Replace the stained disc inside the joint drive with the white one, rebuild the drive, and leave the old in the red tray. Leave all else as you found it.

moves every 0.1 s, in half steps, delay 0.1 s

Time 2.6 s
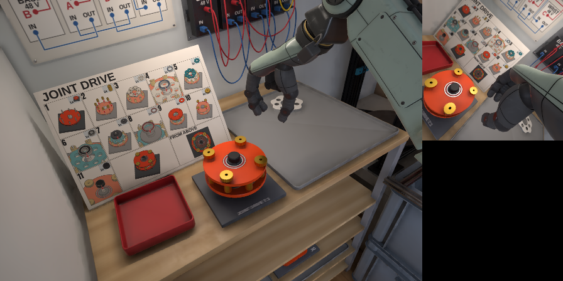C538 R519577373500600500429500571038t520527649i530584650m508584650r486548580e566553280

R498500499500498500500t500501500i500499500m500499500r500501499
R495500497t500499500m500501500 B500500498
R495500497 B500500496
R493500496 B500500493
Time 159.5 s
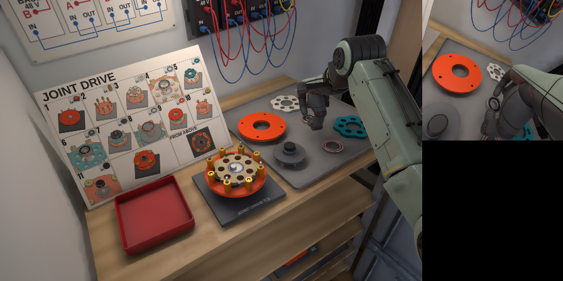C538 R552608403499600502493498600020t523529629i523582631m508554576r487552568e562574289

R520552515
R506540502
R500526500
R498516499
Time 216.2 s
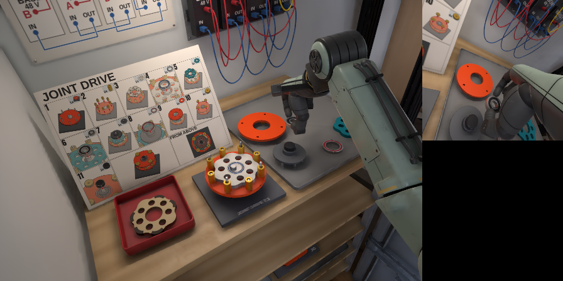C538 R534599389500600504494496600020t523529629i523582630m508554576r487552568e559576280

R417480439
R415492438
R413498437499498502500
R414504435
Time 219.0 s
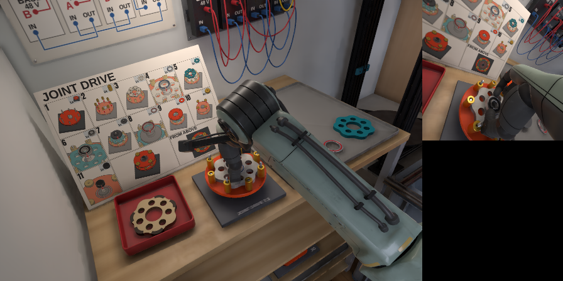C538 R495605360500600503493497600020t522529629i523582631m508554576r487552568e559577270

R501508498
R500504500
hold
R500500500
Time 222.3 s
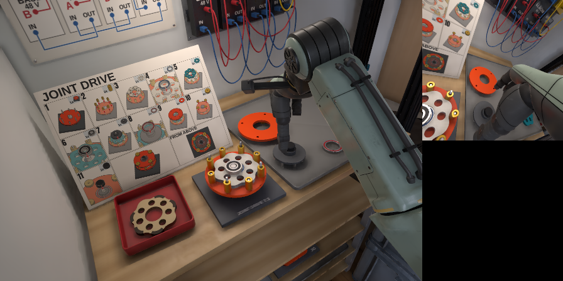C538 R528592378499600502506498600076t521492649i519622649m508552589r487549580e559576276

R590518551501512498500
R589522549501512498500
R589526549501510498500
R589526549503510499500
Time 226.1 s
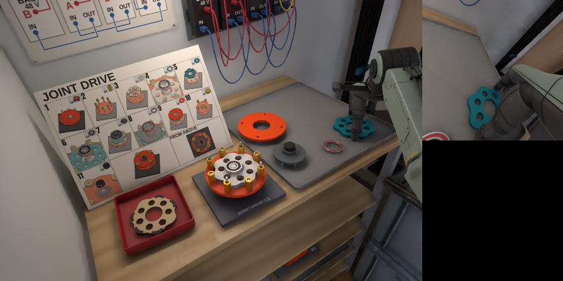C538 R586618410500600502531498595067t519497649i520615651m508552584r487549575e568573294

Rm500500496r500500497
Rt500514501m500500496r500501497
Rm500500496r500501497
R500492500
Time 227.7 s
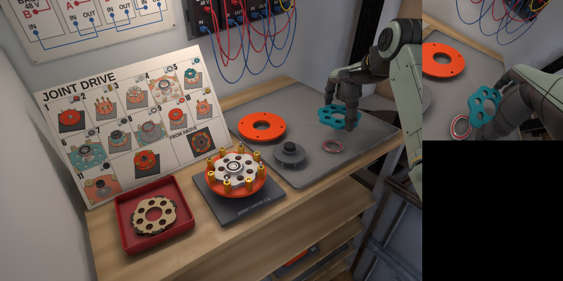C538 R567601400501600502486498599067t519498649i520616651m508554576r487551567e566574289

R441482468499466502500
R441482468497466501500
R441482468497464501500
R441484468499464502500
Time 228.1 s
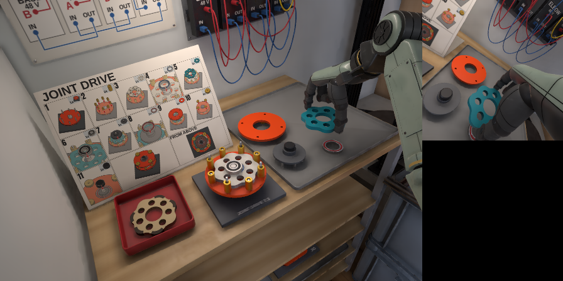C538 R554597392500600502461498592067t519498649i520616651m508554576r487551567e565575287

R441484468499466502500
R441482470497466501500
R441482470497464501500
R439484469499464502500
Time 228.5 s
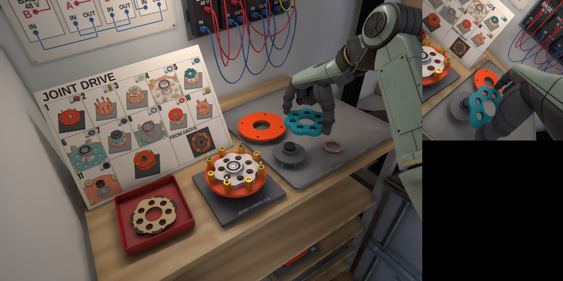C538 R541593385499600502438498578067t519498649i520616651m508554576r487551567e563575286

R439488467499466502500
R439492467497466501500
R439494467497464501500
R439498469499464502500
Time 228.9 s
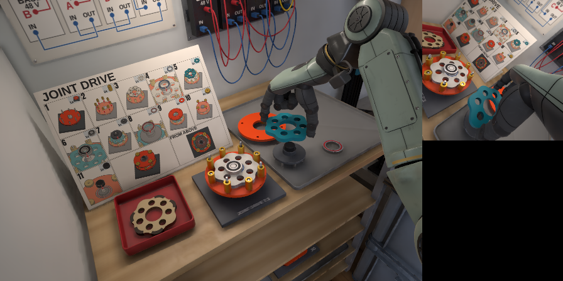C538 R528591378499600502419498559067t519498649i520616651m508554576r487551567e562574287

R439502467499466502500
R439502467497466501500
R439502467497464501500
R439502467499464502500
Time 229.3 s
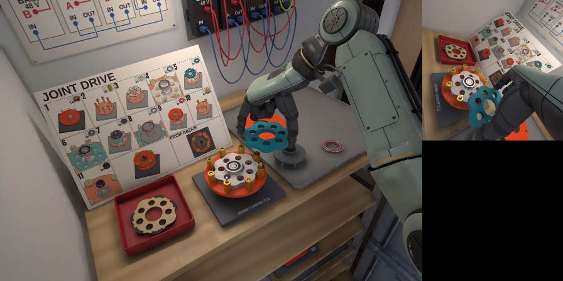C538 R514591371498600501406498535067t519498649i520616651m508554576r487551567e559574289

R439502469500466500500
R439502467498466499500
R441502468497468501500
R453500476499474502500
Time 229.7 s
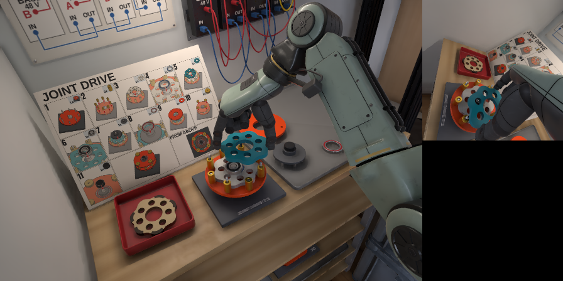C538 R501592363499600500400499509067t519498649i520616651m508554576r487551567e555573292

R466502482499480502500
R482500490499490502500
hold
hold
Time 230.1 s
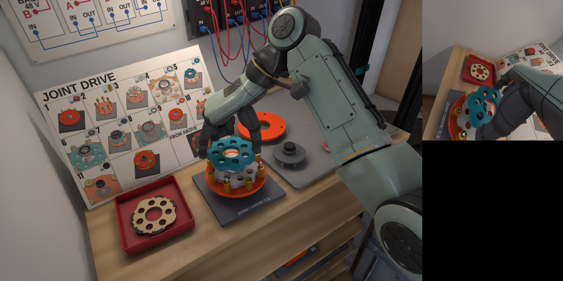C538 R495592360498600500400498497067t519498649i520616651m508554576r487551567e553572294

hold
R502500501
R504500499
R507502498
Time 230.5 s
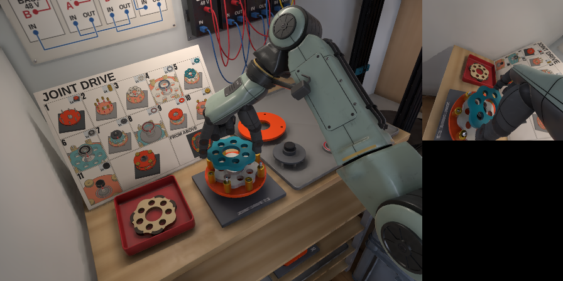C538 R495592360498600500400498497067t519498649i520616651m508554576r487551567e553572294

R504506499
R500510500
R500512500
R501512498
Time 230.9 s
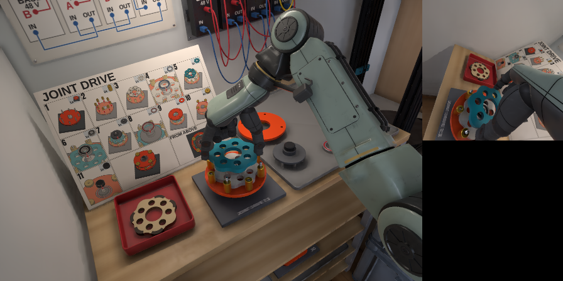C538 R496594360498600500400498497067t519498649i520616651m508554576r487551567e553573293

R501512498
R500510500
R500510500
R500510500
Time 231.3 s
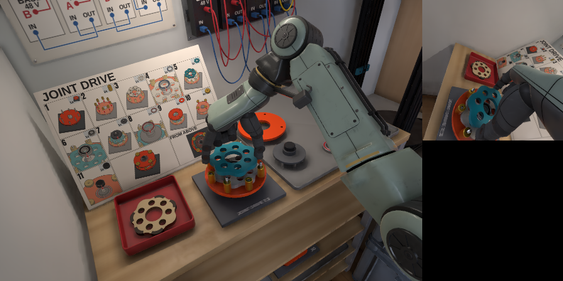C538 R496596360498600500400498497067t519498649i520616651m508554576r487551567e554573292

R500512500
R500510500
R500510500
R500510500
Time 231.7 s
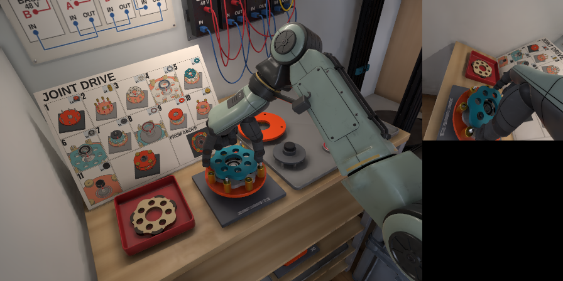C538 R496599360498600500400498497067t519499649i520616651m508554576r487551567e554573291

R500512500
R500512500t501511501i500487502
R500510500
R500510500
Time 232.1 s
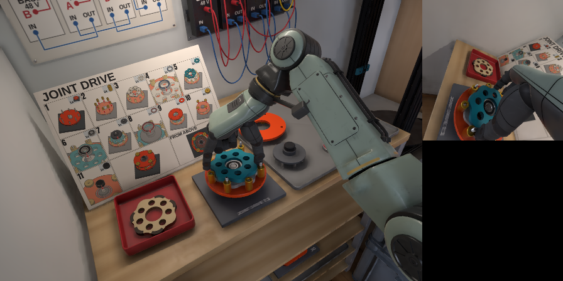C538 R496601360498600500400498497067t520498649i520616651m508554576r487551567e554573290

R500510500
hold
hold
Rt500510501i501489502
Rt500504501i500496501
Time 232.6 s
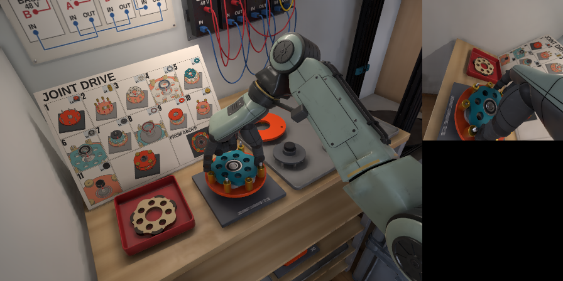C538 R496603360498600500400498497067t520498649i520615651m508554576r487551567e554574290

Rt500499500i499500500
Ri500501500
Rt500499500
Rt500499500
Rt500497500i500502500m500500501r500500501
Rt500492499i500506498m500499505r500498504
Rt500489498i500506498m500499507r500499506
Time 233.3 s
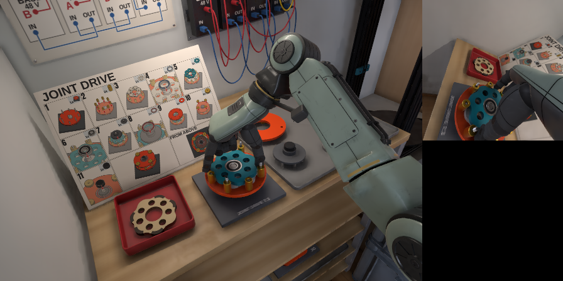C538 R496603360498600500400498497072t520495649i520619650m508554576r487551568e554574289

Rt500490497m500500507r500499506
Rt500497499i500506498m500500507r500499507
Rt500501500m500500506r500499506
Rm500500505r500499504
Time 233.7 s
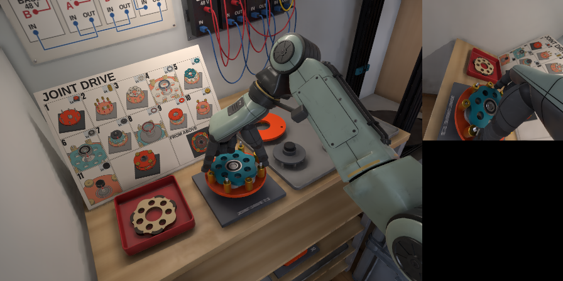C538 R496603360498600500400498497083t520485647i520621650m508553586r487549576e554574289

hold
Rr500500501
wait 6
R500494500
R500486500
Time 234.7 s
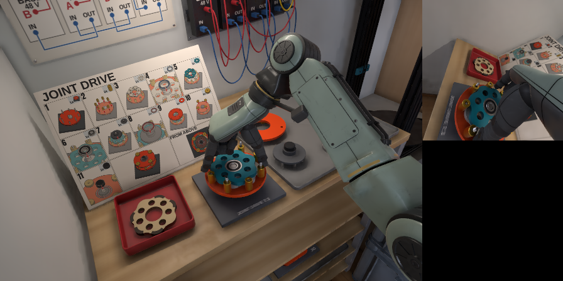C538 R496603360498600500400498497081t520487647i520621650m508553590r487549580e555574289

R500478500
R500470500
R500462500
R502458501t500506501i500499500
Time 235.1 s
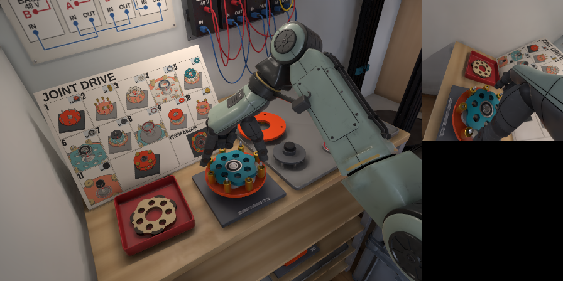C538 R496597360498600500400498497081t520487647i520621650m508553590r487549580e554573291

R514468509500510500500t500510502i500496501
R530486518500520500500t499512501i499493500
R544496525500528500500t499512501i499494499
R552500528500532500500t500511500i500494499
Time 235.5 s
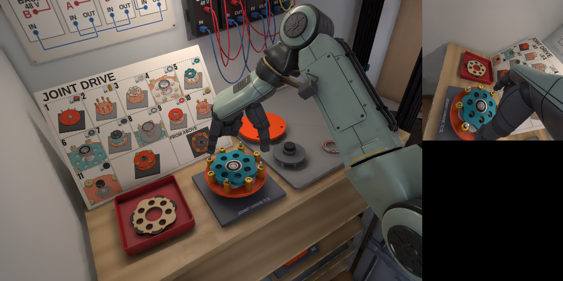C538 R500591363498600500400498507065t520498649i519613651m508553590r487549580e554573292

R553500530500532500500t500510499i500494499
R553500530500534500500t500510496i500492500
R553502530500534500500t500510489i500491495
R551500530500534500500t502511483i501490489
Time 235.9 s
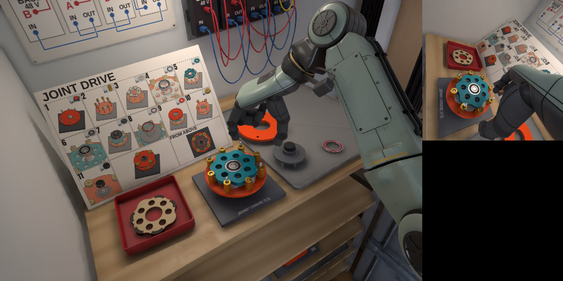C538 R512591369497600501406497533047t520513646i519604650m508553590r487549580e558574289

R551500530501534498500t502507486i502491485
R551500530503532499500t501504491i502491486
R549504529503532499500t500503496i501496492
R546508528500534500500t500503498i499501501
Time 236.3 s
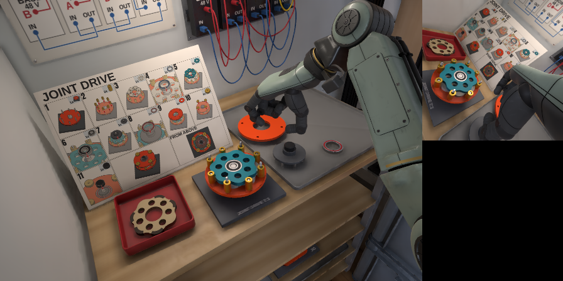C538 R523591376497600502417497555030t522522630i522590632m508553590r487549580e561574287

R539516523500534500500t501504499i500500503m500500499r500500499
R534528520503534499500t501500500i500498498m499500500r500499500
R523540512503534499500t500498502i501498499
R515546507503534499500t500499500i500502499m500500501r500500501
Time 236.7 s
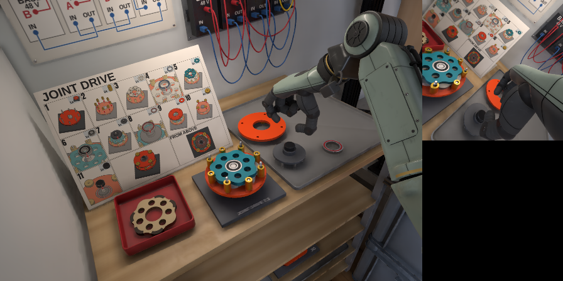C538 R532596381497600502434496575027t522525629i522589632m508553589r487548579e562575283

R507544504501528498500i500500499
R501536503500520500500t500503499i500498499m500500499r500500499
R500522500502512501500t500506499i500495499m500499496r500500496
Rt500499500i500501499m500499500r499500500
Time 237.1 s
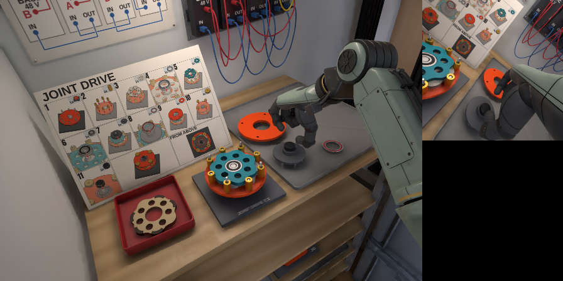C538 R533605382498600502450497586026t522526629i522588631m508553589r487548579e562576277

Rt500498500i500500499m500500501r500500502
Ri500501499r500500502
R500502500t500499500
R500516500
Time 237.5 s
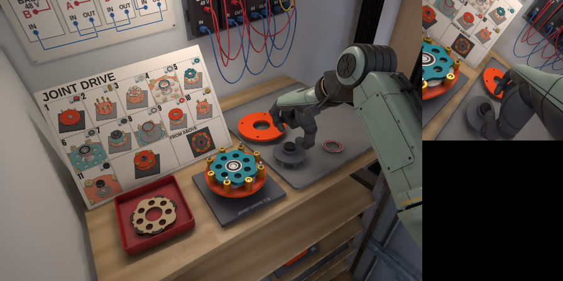C538 R533605382498600503451496587026t522525628i522588630m508552589r487548580e562576275

R498534499499500497500
R498540499
R500538500
R500528500
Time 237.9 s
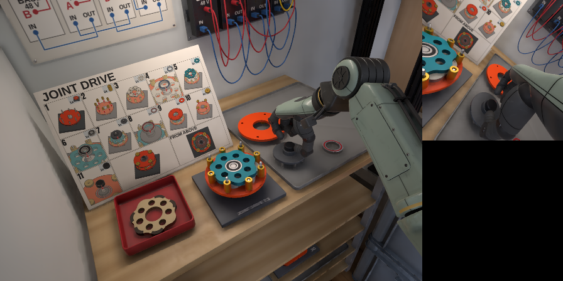C538 R533612382499600503451497587026t522525628i522588630m508552589r486548580e562576274

R500518500t500501500i500499500
R500512500t500504500i500496500
R500510500t500505500i500495500
Ri500495500
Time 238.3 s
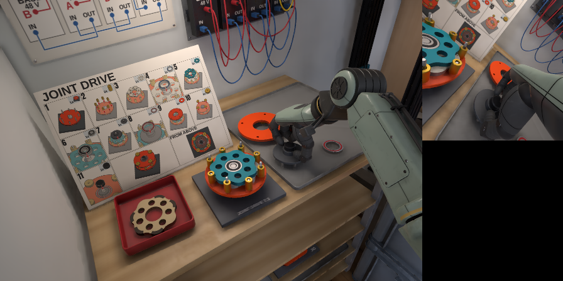C538 R533616382499600503450497587023t522527628i522585630m508552589r486548580e562577273

R500502500t500501500i500500501m500500501
Ri500498500m501500500r500500499
Rt501504499i501495498m500500497r500500497
Rt501508497i502491496m500500496r500500496
Rt501509497i502492497m500500496r500500496
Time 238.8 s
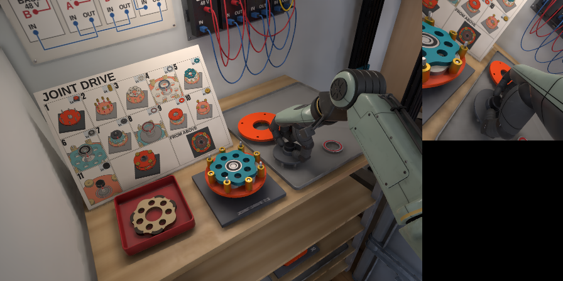C538 R533616382499600503451497587018t522530628i523581630m508553588r486548578e562577273

Rt500510497i501491497m500500496r500500497
Rt500509498i501492498m500500496r500500497
Rt500505499i500495499m500500496r500501497
Ri501494498m500500496r500501497
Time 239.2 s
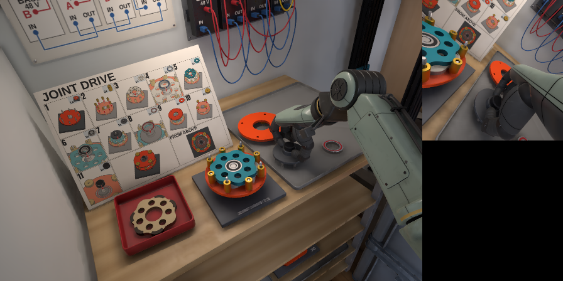C538 R533617382499600503451497587015t522532628i523579630m508553582r487548574e562577273

Rt500507498i501493498m500500496r500501497
Ri501492497r500501497
Rt501509497i502491497m500501498r500501497
R500498500i502490496r500501498
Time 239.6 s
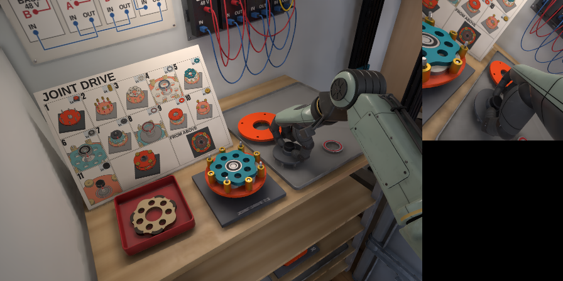C538 R533616382499600503451497587015t522532629i523579630m508553577r486550570e562577273

R500490500m500501499r500502499
R499476502i501491497
R499462502t500505498i500494498r500501499
R498452499
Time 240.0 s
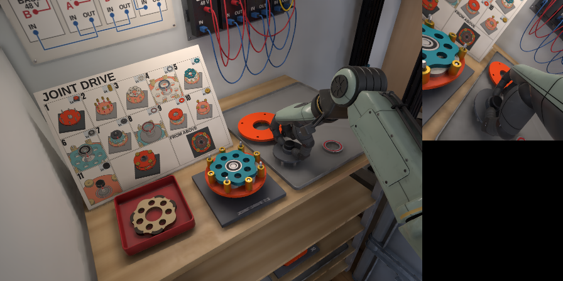C538 R533614382499600503451497587015t523532629i524579630m508554576r486552568e562577273

R493440496t500506498
R484428491t500507498i501492497
R475418485t500508497i501491496
R463422479t501509497i502490496
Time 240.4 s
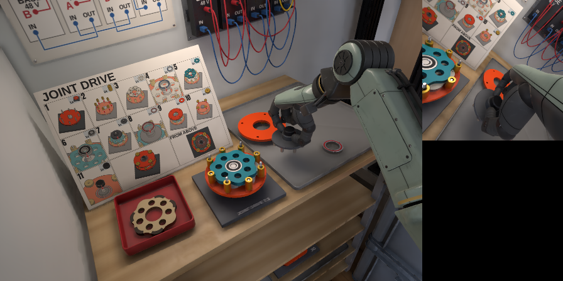C538 R532601381499600503451496587015t522532629i523579631m508554576r486552567e562576276

R443444468499502502500t501511496i502489495
R428470457
R419490452
R415500451
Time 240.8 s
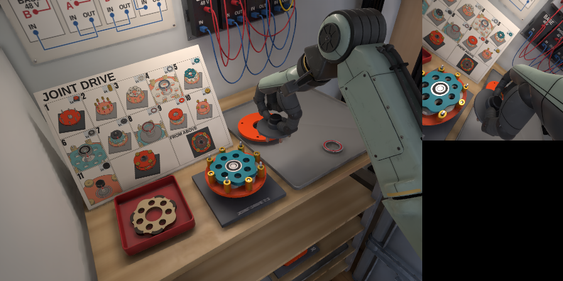C538 R520589374498600504452496587015t522532629i523579631m508554576r486552567e560576277

R417502451500500500500
R426504456
R440502465
R461502477
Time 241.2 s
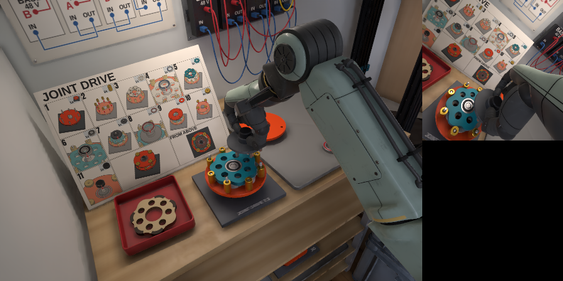C538 R502589364499600504452496588015t522532629i523579631m508554576r486552567e558576273

R482500490
hold
hold
hold
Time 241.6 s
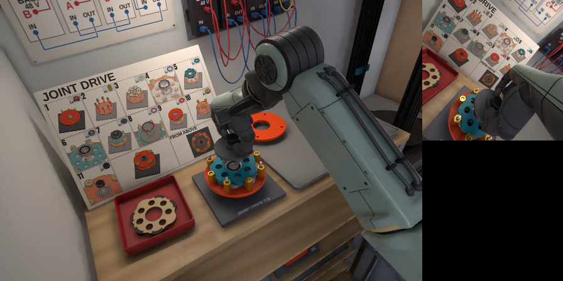C538 R497589361499600504452496588015t522532629i523579631m508554576r486552567e558576273

R500504500
R501508498
R501510498
R500510500
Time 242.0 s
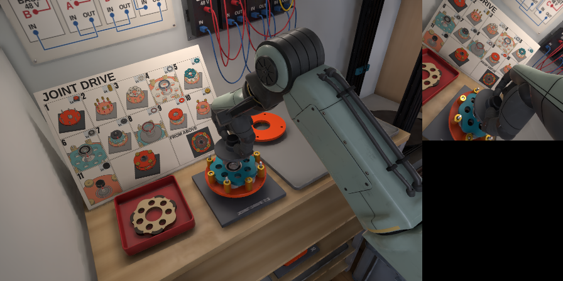C538 R497590361499600503452496587015t522532629i523579631m508554576r486552567e558576273

R500510500
R500510500
R500510500
R500512500
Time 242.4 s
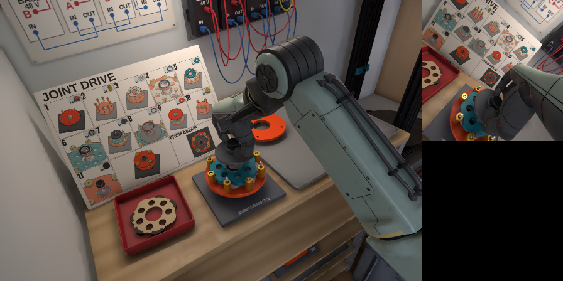C538 R497593361499600503452496587015t522532629i523579631m508554576r486552567e559577271

R500512500
R500510500
R501510498
R501510498
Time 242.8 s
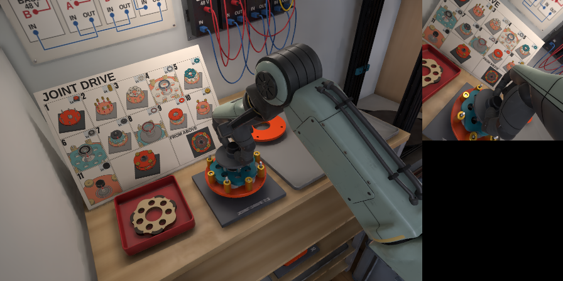C538 R497595361499600503452496587015t522532629i523579631m508554576r486552567e560577270

R500510500
R499510502
R500510500
R500510500
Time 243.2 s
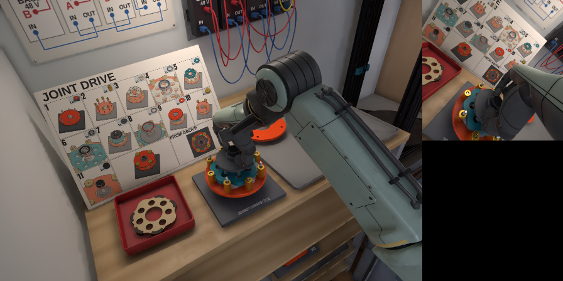C538 R497598361499600503452496587015t522532629i523579631m508554576r486552567e560577269

R500510500
R500510500
R500510500
R500512500
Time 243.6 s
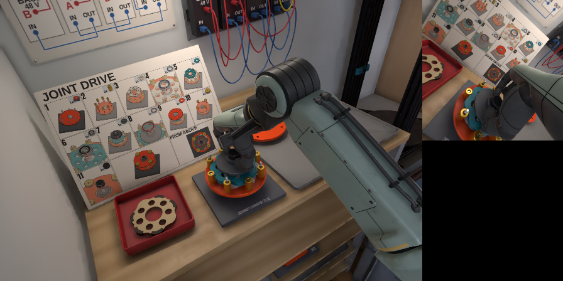C538 R497600361498600503452496587015t522532629i523579631m508554576r486552567e561577269

R501512498
R501508498
hold
R500504500
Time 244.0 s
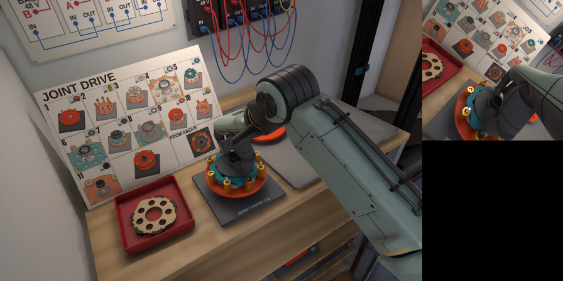C538 R497602361498600504452496587015t522533629i523579630m508554576r486552567e561577268

hold
R500500500
hold
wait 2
Rt501511496i502489496
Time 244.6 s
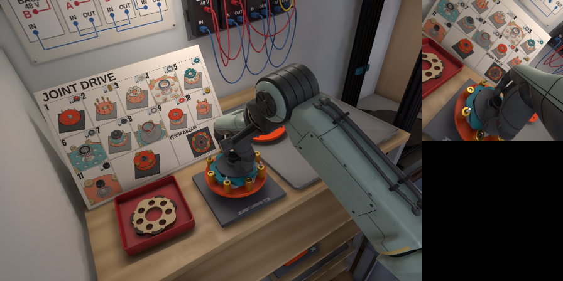C538 R497602361498600503452496587014t523533629i523579630m508554576r486552567e561577268

hold
hold
R500504500
R500506500
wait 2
R499500502
hold
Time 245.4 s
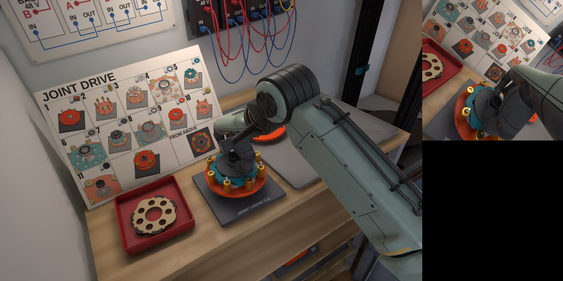C538 R497602361498600504452496587015t523533629i523579630m508554576r486552567e561577268

hold
hold
hold
R500500500
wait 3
R500502500t500508497i501492497
R500504500t500502499i500498499
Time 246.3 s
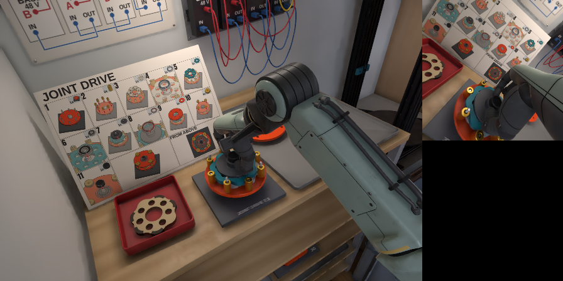C538 R497602361498600503452496587015t523532629i523579631m508554576r486552567e561577268

R501508498t500499500i500501500
hold
Rt500498500i500501500
Rt500498500i500501500
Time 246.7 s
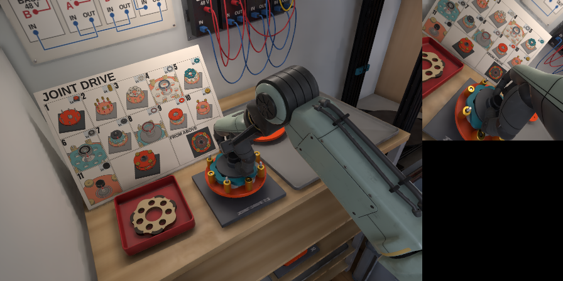C538 R497603361499600503452496587016t523532629i523580631m508554576r486552567e561577268

Rt500496500i499504500
Rt500493500i499509499m500499505r500498505
Rm500500507r500497507
Rt499497500i499504500m500500507r500497509
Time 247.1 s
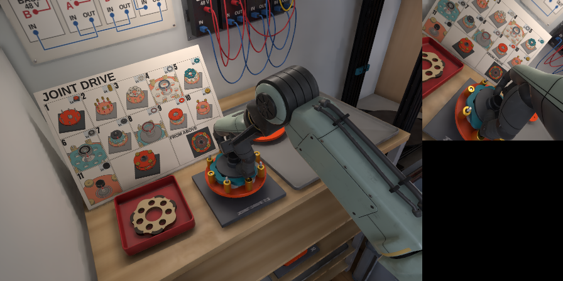C538 R497603361498600503452496587025t523525629i522587630m508553579r487551570e561577268

Rm500500507r500499507
R500496500i500499500m500499506r500500505
R500494500m500499505r500500503
hold
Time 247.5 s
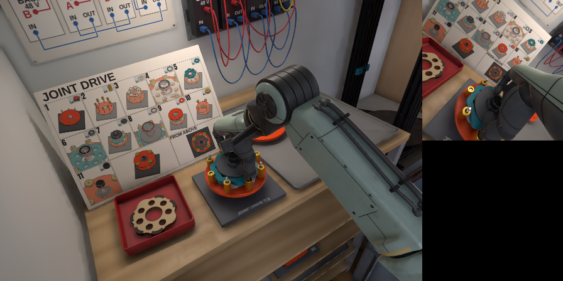C538 R497602361498600503452496587028t522524629i522588630m508553588r487549578e561577268

R500496500
R500488500
R500480500
R500472500
